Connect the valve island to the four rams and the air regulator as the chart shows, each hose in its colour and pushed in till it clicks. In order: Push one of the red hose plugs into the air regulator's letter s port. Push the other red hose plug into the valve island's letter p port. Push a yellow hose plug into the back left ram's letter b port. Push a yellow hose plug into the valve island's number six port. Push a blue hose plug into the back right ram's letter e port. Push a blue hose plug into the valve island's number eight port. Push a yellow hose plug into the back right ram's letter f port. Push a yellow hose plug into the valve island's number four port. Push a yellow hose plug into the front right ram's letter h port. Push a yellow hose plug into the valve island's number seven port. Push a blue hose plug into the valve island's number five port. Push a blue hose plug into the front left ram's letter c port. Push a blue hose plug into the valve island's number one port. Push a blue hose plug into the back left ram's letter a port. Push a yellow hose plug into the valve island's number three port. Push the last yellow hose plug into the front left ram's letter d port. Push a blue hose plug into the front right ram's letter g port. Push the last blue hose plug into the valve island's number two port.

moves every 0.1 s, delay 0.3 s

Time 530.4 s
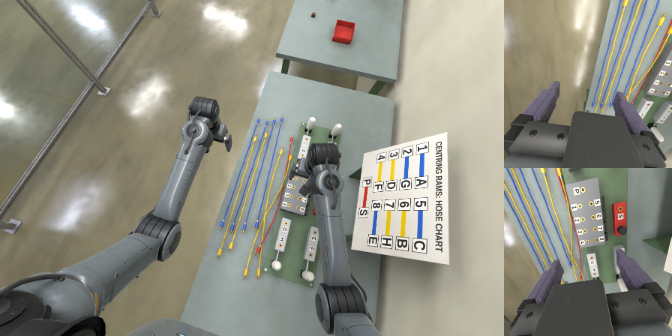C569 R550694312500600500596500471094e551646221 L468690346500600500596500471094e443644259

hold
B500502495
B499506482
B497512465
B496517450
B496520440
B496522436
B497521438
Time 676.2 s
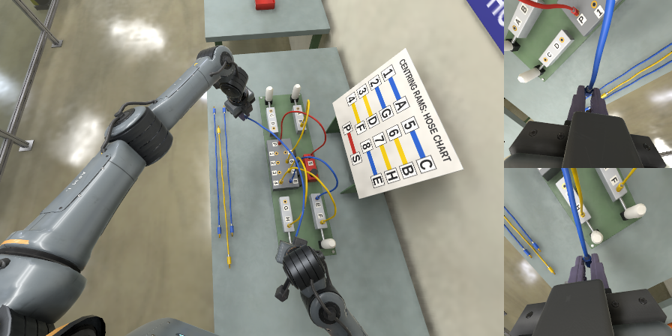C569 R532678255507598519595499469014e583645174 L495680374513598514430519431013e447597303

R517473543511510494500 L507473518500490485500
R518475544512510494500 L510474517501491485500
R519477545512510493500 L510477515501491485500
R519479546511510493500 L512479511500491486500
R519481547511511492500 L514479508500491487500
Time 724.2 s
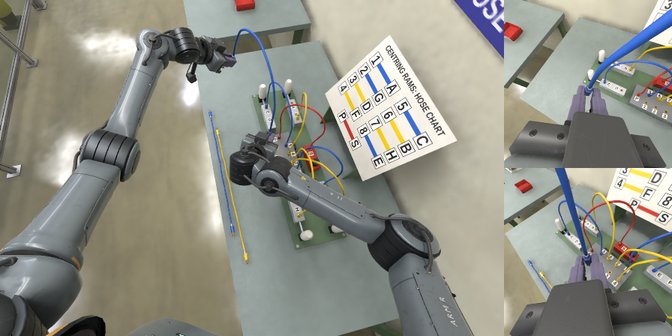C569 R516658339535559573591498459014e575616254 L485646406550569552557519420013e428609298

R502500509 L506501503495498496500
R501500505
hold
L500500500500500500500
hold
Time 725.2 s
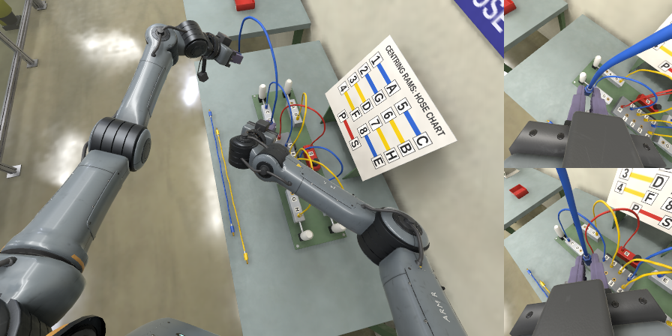C569 R517657347537559572589498455014e570615257 L490646408551571549568500427013e435603301

B511482499
B510483499
B505491500
hold
hold
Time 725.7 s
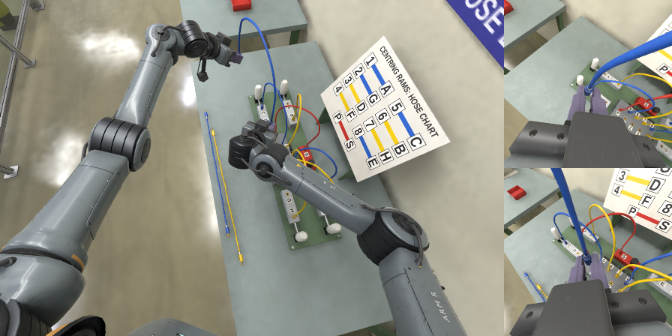C569 R517657347538559572589498455014e568615256 L490646409552571549568500427013e433603301

hold
hold
hold
hold
hold
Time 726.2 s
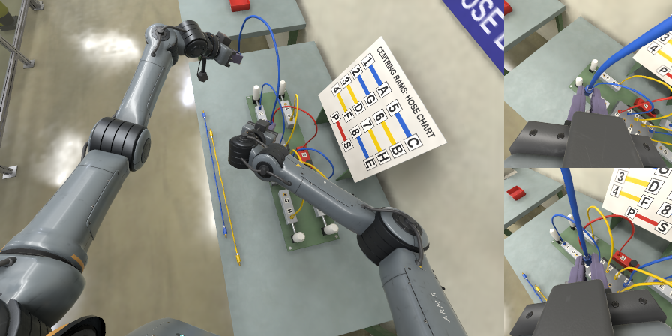C569 R517657347537559572589498455014e570615257 L490646408551571549568500427013e435603301

hold
hold
hold
R500502500 L500502500
R500507500e500507500 L500507500e500507500
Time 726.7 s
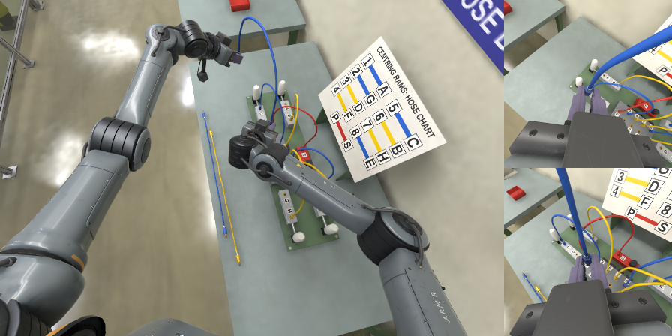C569 R517657347537559572589498455014e570615257 L490646408551571549568500427013e435603301

R500513500e500514500 L500513500e500514500
R500518499e500519500 L500518499e500519500
R500522500e500520500 L500522500e500520500
R500525500e499521500 L500525500e500521500
R500523500e499520500 L500524500e500521500
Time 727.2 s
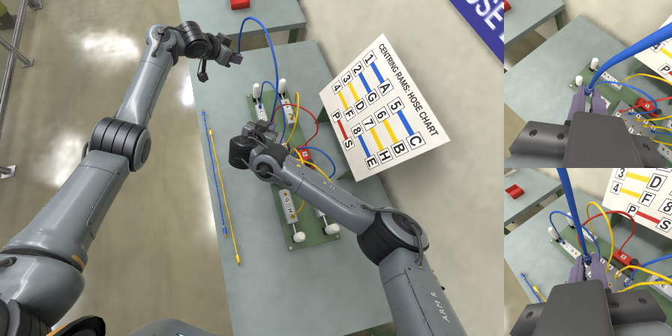C569 R517658347537559572589498455014e570614257 L490647408551571549568500427013e435602301

R500521500e500520500 L500521500e500520500
R500520500e500520500 L500520501e500520500
R500520500e500521500 L500520501e500521500
R500520500e500521500 L500520500e500522500
R500521500e500521500 L500520500e500522500
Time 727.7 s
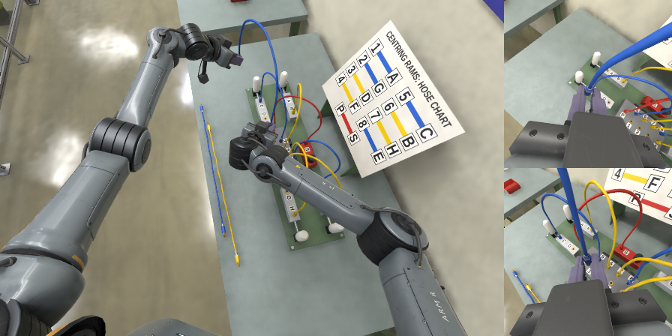C569 R517659347537559572589498455014e570614256 L490648408551571549568500427013e435602301

R500521500e500521500 L500521500e500521500
R500521500e500521500 L500521500e500521500
R500521500e500521500 L500521500e500521500
R500520500e500521500 L500521500e500521500
R500521500e500521500 L500521500e500521500
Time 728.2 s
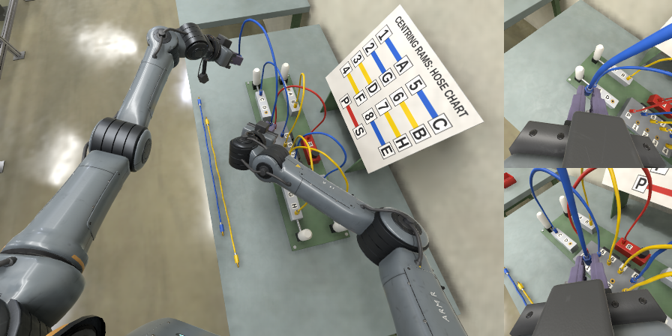C569 R517659347537559572589498455014e570614257 L490648408551571549568500427013e435602301

R500521500e500521500 L500521500e500521500
R500520500e500521500 L500520500e500521500
R500520500e500521500 L500520500e500521500
R500520501e500521500 L500520500e500521500
R500517500e500520500 L500517500e499520500
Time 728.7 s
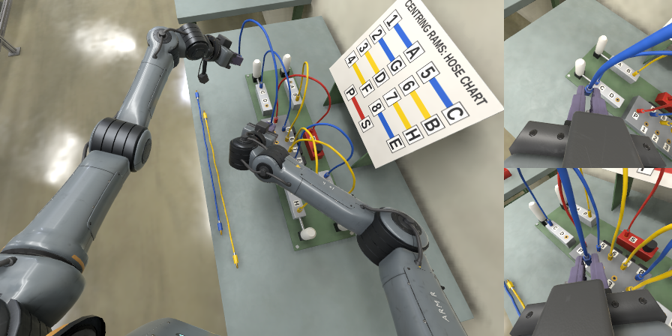C569 R517659347537559572589498455014e570614257 L490648408551571549568500427013e435602301

R500512500e501518500 L500512500e499518501
R500507500e500511500 L500506500e500510500
hold
hold
hold
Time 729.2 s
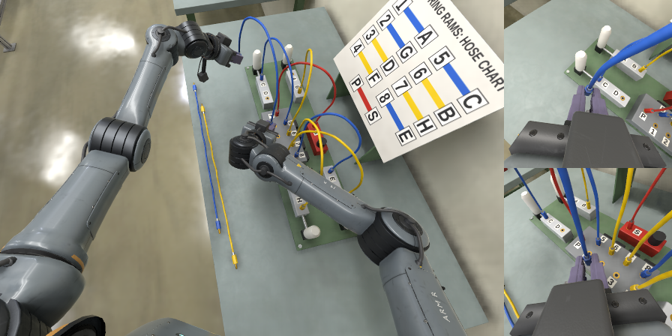C569 R517657347537559572589498455014e570614257 L490646408551571549568500427013e435603301

hold
L500501500
R502499504 L501503501
R505498511 L503508501
R508502518 L505512502
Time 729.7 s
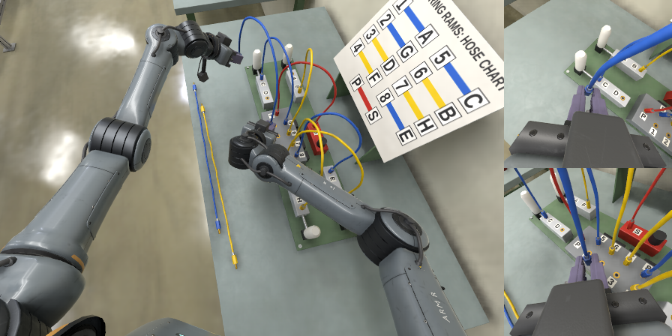C569 R517658347537559572589498455014e570615256 L490646408551571549568500427013e435603301

R510512520 L506512502
R510518519 L506510501
R508515515 L505508501
R505509510 L503505501
hold
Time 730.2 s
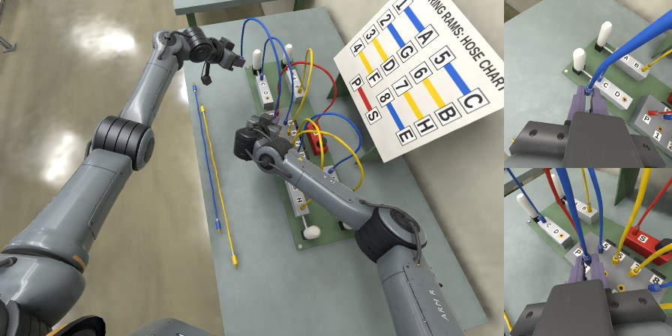C569 R520661355538559572589498455014e568614258 L492651409552571549568500427013e437602302

L500500500
hold
hold
hold
hold
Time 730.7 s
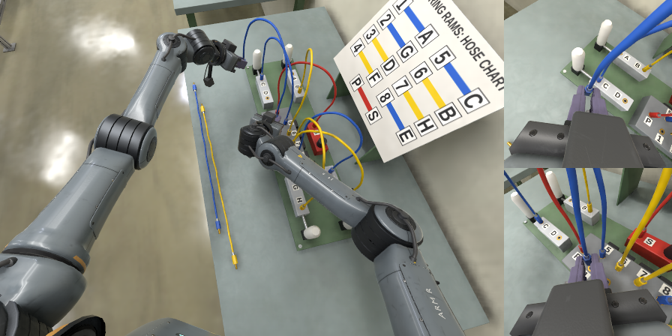C569 R522664359537559572589498455014e566613259 L493653409551571549568500427013e439602302

hold
hold
R500506501
R500512501
R500513500
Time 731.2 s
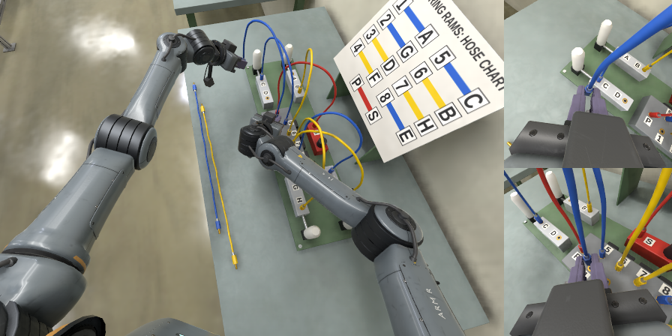C569 R522664359537559572589498455014e566613259 L493653409551571549568500427013e438602302

R500510500
R499507500
R500505500
R500505500
R500505500
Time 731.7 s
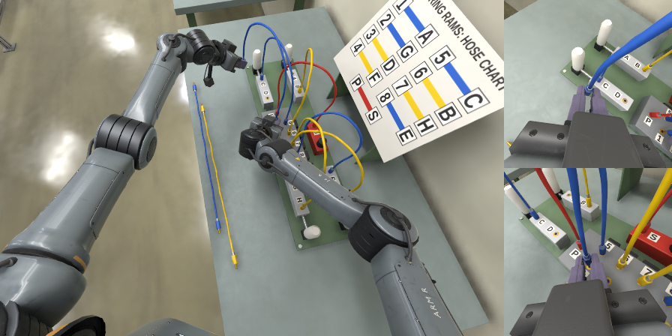C569 R522669359537559572589498455014e565614258 L493653409551571549568500427013e438602302

hold
R500502500 L500500500
hold
hold
R500504499
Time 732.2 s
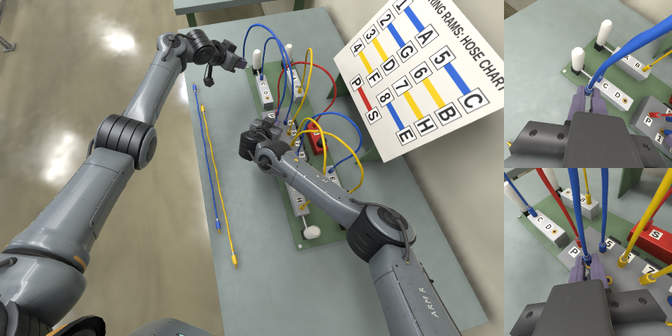C569 R522671359537559572589498455014e564614258 L493653409551571549568500427013e438602302

R500508499
R499510499
R499509498
R499510498
R499511498
R499509498
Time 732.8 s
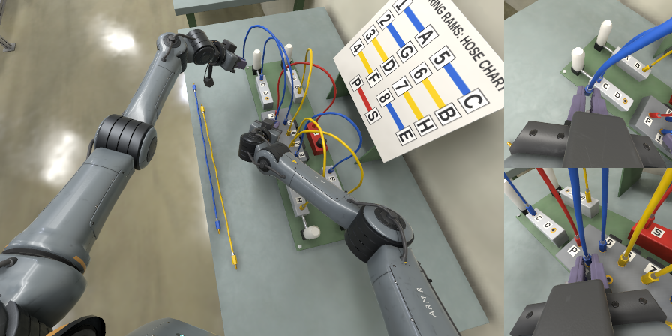C569 R522673359538558572589498455014e563615258 L493653409551571549568500427013e438602302

R499507498
R500504499
R500501500
R500500500
R500499500
hold
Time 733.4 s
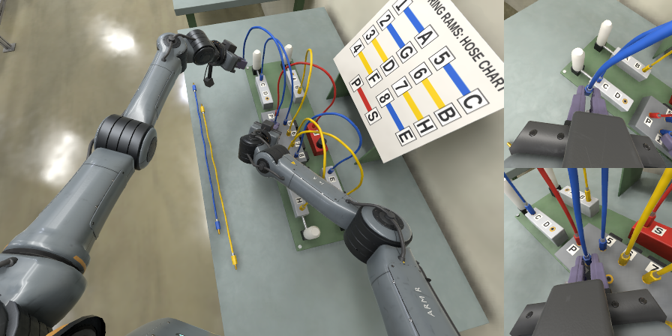C569 R522674359538558573589499455014e563615258 L493653409551571549568500427013e438602302

hold
R500499500500500500514
R500499500500500499506
hold
hold
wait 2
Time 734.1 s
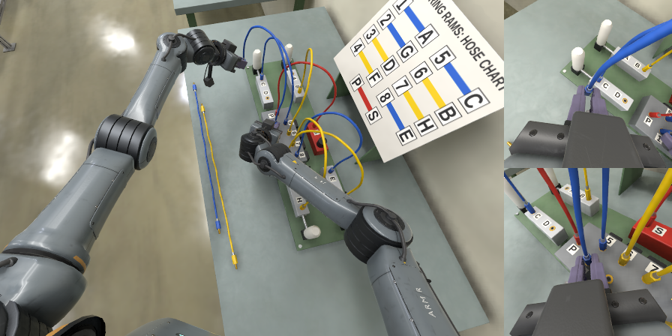C569 R522674359537559572589498455014e563615258 L493653409551571549568500427013e438602302

R498497495
R493492486
R489487474499499501500
R486484464497496502500
R485485459495493502500
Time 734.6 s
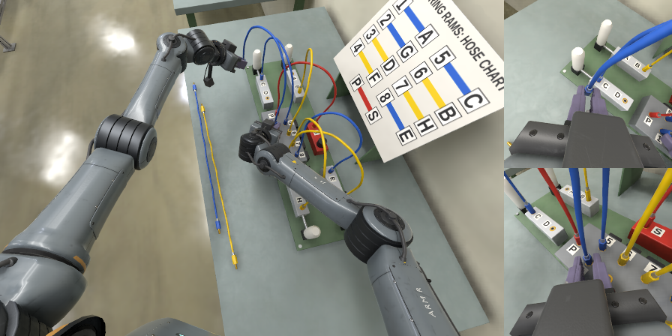C569 R522673358538558572589498455020e563615258 L493653409551571549568500427013e438602302

R484487457493489503500
R485488456492487503500
R486490454492488503500
R487492453492488502500
R487494453492488502500
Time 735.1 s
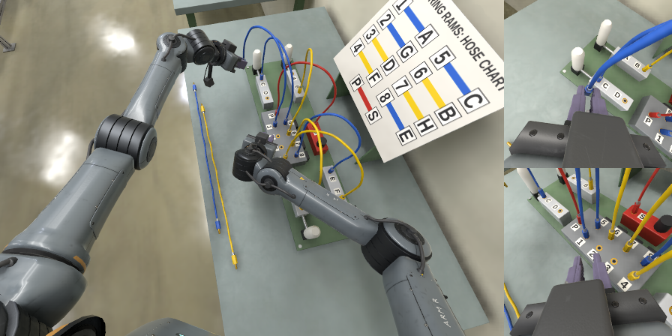C569 R514665339527565571594498465020e574621250 L493653409551571549568500427013e438602302

R488496453493488502500
R488497452493489501500e489529460
R489498451493490500500e483529458
R489498452493490500500e482525456
R489499452493490500500
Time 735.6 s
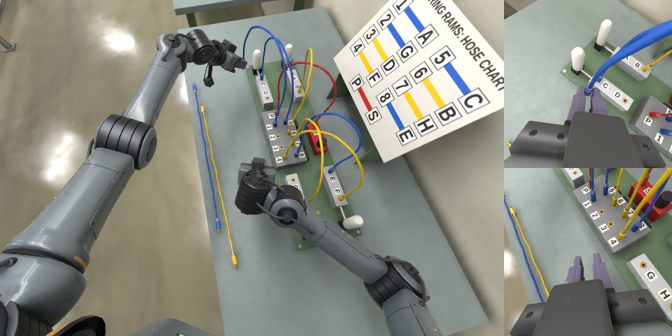C569 R507661313508575565599500489020e578636231 L493653409551571549568500427013e438602302

R490500451493490500500
R491501451494491500500
R491502451494491499500
R491502452494491499500
R490502452494491499500
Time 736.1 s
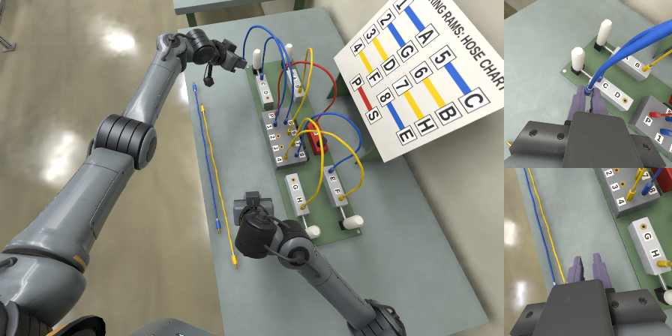C569 R501660286496583555600500509020e569648207 L493653409552571549568500427013e438602302

R492503455495492499500e497501471
R493503461496494499500e500500476
R495502469496495499500e501500483
R496502477497496499500e501500488
R497502486498498500500e501500493
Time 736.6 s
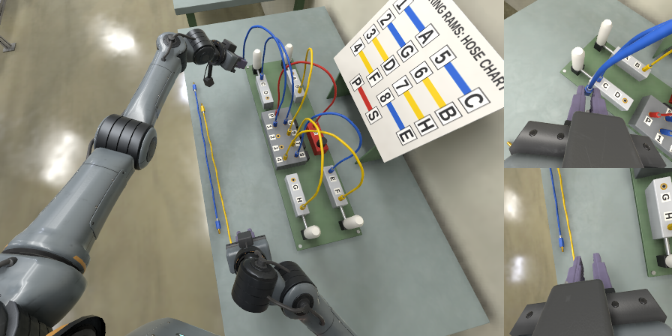C569 R497661259488589545597500525020e567651189 L493653409551571549568500427013e438602302

R499501494499499500500
hold
R500500501
hold
hold
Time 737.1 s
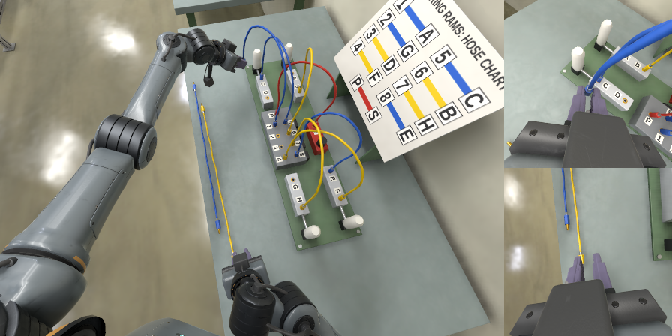C569 R495661248487591540595500531020e568651184 L493653409551571549568500427013e438602302

hold
L496500500 B500499499
L491500499500499500500 B501498496
L485500498 B503497493
L481500498500498500500 B504496490
L476499498500497500500 B505494487
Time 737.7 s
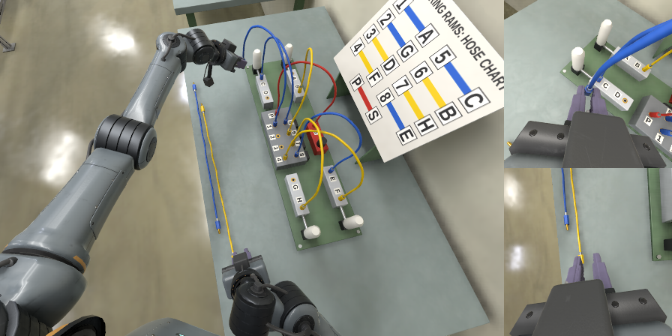C569 R495661249487591540595500531020e568651183 L493653409551571549568500427013e438602302

L471500496500497500500 B505493485
L466501495499497499500 B506492483
L463500494500497499500 B506491482
L460499494500496500500 B507490480
L458500492500496500500 B508490479
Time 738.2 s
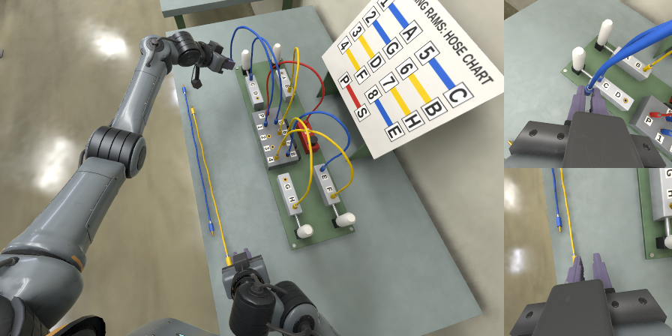C569 R495661249487591540595500531020e568651183 L481653408549571551572501430013e430608299

L457500492500496500500 B508490478
L455500491500496500500 B508489478
L456500490500496500500 B508489477
L458501489500496500500 B508489478
L459500489500495500500 B507490479
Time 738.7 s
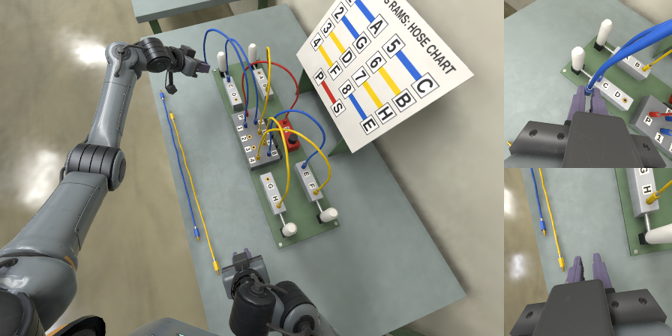C569 R495661249487591540595500531020e568651183 L458653404545571554577500436013e416615292

L461500489500496500500 B507491480
L463500489500496500500 B507491481
L468500490500497500500 B506492483
L473500491500497500500 B505493485
L476501491 B504494487
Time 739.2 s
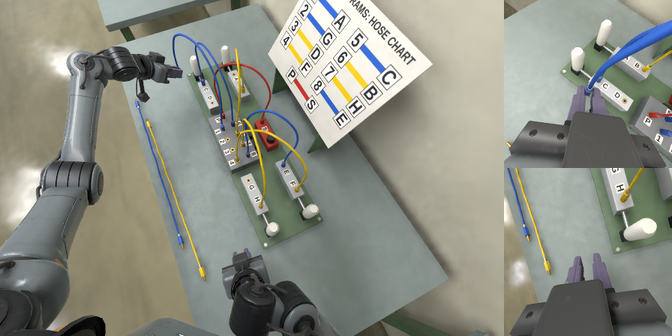C569 R495661249487591540595500531020e568651183 L435653398541571558582500442013e403618285

L481500493500498500500 B503495490
L486500496 B503497493
L492500498 B502498496
L494500498500499500500
L492500496 B501499498
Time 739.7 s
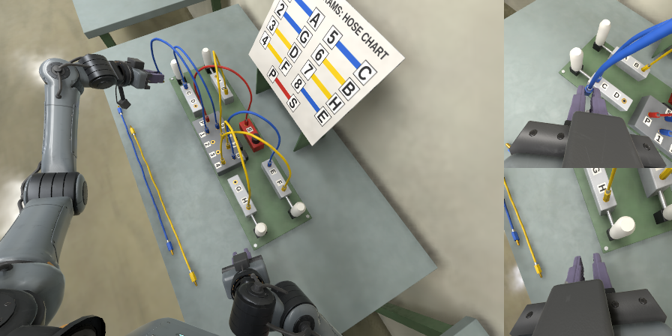C569 R495661249487591540595500531020e568651183 L420653393538571560585500447013e395620279

L489500494500499500500 B502499496
L486499494500499500500 B503497493
L482500492499498500500 B505496490
L478500489500497500500 B506495487
L473500487500497500500 B507495485
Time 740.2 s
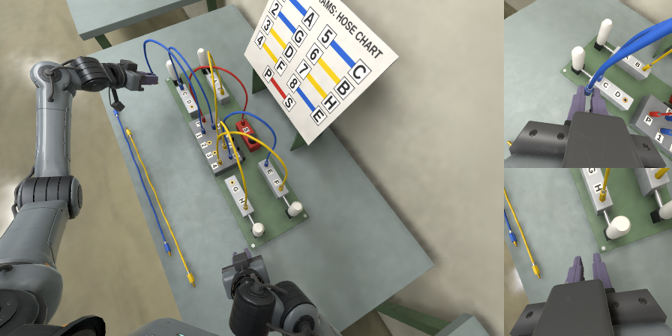C569 R495661249487591540595500531020e568651184 L415653391537571561585500448013e393620277

L469500484500497500500 B508494483
L466500482500496500500e487503482 B509493481
L464500480500496500500 B510492479
L464501478500496500500 B510492478
L462500477500496500500 B510492478
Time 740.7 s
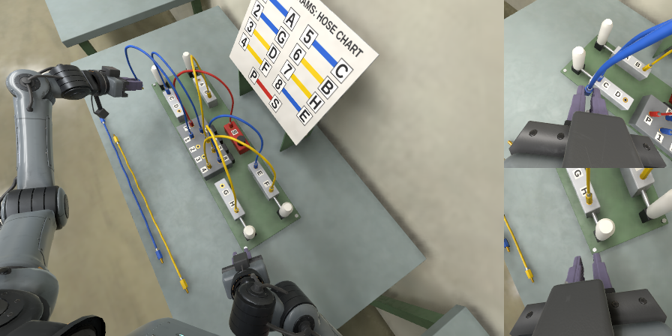C569 R495661249487591540595500531020e568651183 L402653384533571562588500452013e386620270

L460500476500495500500 B510492478
L462500476500495500500 B511491478
L464500475500496500500 B511491478
L466500476500496500500 B510492479
L467500477500496500500 B509493480
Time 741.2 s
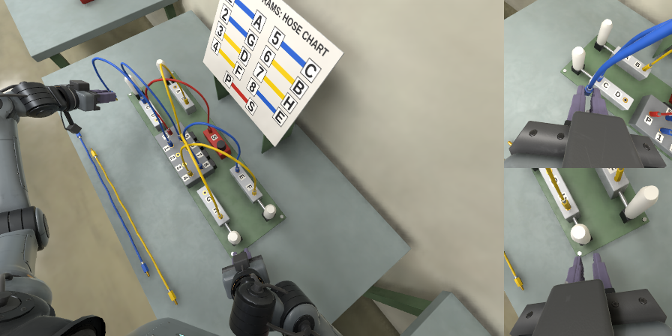C569 R495662249487591540595500531020e568651183 L381653372528571565592500460013e378621258

L470500478500496500500 B508494482
L474500480499497500500e496501487 B507494484
L478500483499497500500 B507495486
L482501486 B506495488
L486500489500498500500 B504496491
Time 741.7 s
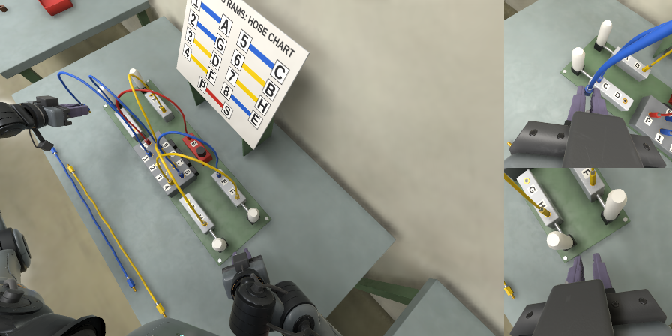C569 R495662249487591540595500531020e568651183 L363653359523570567595500467013e372621246

L490500491 B503498493
L495501494
hold
L499499501
hold
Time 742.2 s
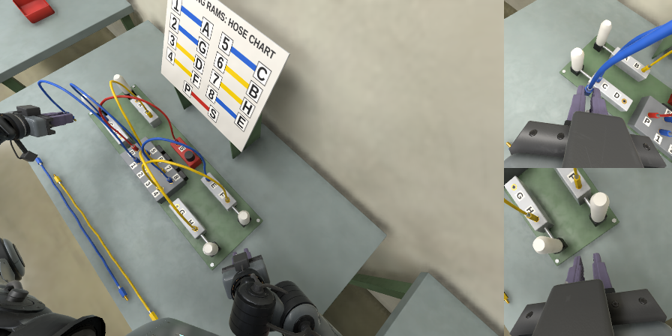C569 R495661249487591540595500531020e568651183 L354653351520571567596500471013e370621241

hold
hold
hold
Le506505505
Le511509509
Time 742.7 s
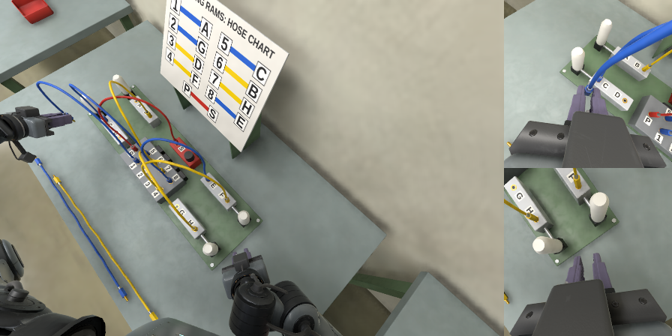C569 R495661249487591540595500531020e568651183 L353653351520571567596500471013e370621241

L500499503500501500500
L499494512500504500500e498491518
L498487522500509500500e492478529
L500482531500514500500e488463539
L501481532500516501500
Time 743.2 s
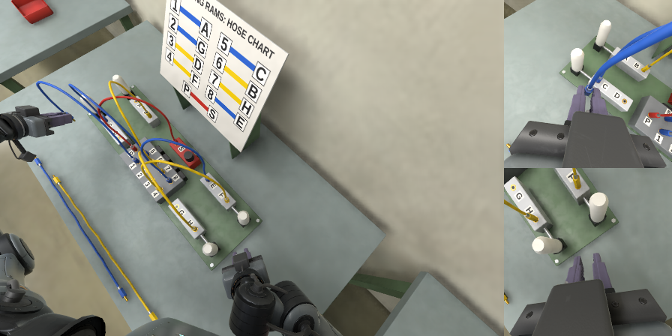C569 R495662249487591540595500531020e568651184 L353653352522571567595500470013e373623244

L501486523500513501500
L502493514500509500500
L504497511500508500500
L499495512501507501500
L483493512502503503500e507463528
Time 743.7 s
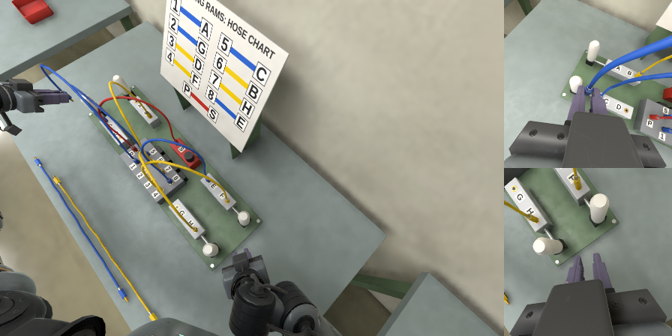C569 R495661249487591540595500531020e568651183 L353644366537571560585500448013e368604264

L485497508501502502500e508465524
L515503505498508499500
L528503509499511499500e506490510
L517500510500508500500e506512503
L508502505499507499500e507520501
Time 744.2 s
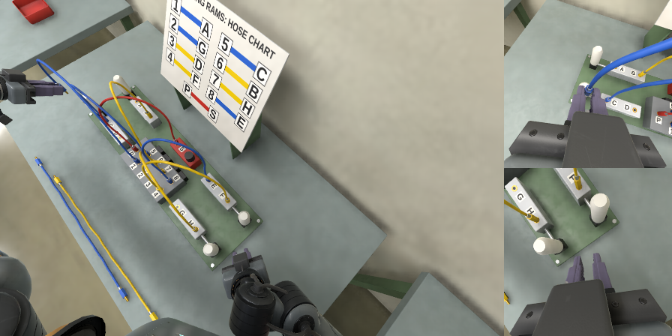C569 R494661249487591540595500531020e568651183 L351642371542571557579503439013e371586278

L508508506499511500500e509514505
L517512513499515500500e517511513
L527517518500514500500e528518520
L533523519500510500500e534522521
L535528517500505501500e536525518
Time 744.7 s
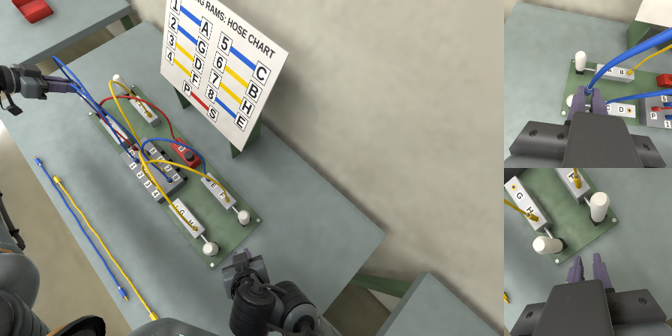C569 R495661249487591540595500531020e568651184 L359645376553571547565501424013e374587281

L536528515e532524513
L535525511e527522507
L532521506e524521504
L526517503e521519502
L520512501e517515501
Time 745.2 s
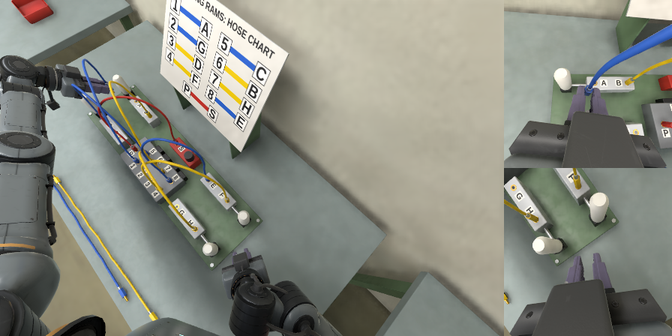C569 R495661249487591540595500531020e568651183 L378658385559571539555501416013e391599290

L511506500e509508500
Le503503500
L500500500
hold
hold
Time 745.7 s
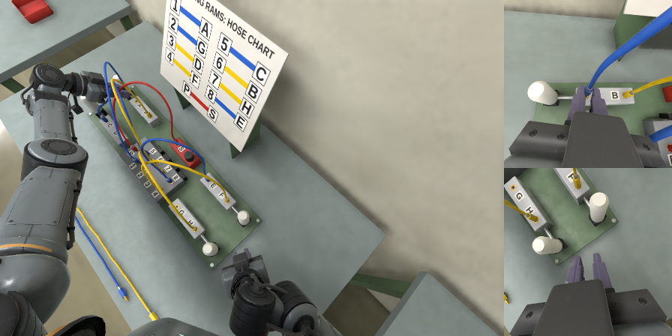C569 R495662249487591540595500531020e568651184 L389664386558571540555501416013e400607291

hold
hold
L500505500
L500511500
L500513499
L499511499
